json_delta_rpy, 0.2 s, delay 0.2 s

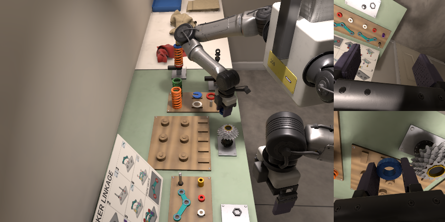R 250 -130 136, 2 -6 -100, -26 96 -7, 41. L 371 498 433, 0 0 -100, 0 100 0, 94. Base. Camera 651 876 1040, -11 -76 -64, -98 19 -6

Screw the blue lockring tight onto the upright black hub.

{"right": {"position": {"x": 3.2, "y": 26.9, "z": 0.0}, "rotation": {"roll": -0.6, "pitch": -0.1, "yaw": 0.0}, "grip": 0.30}}
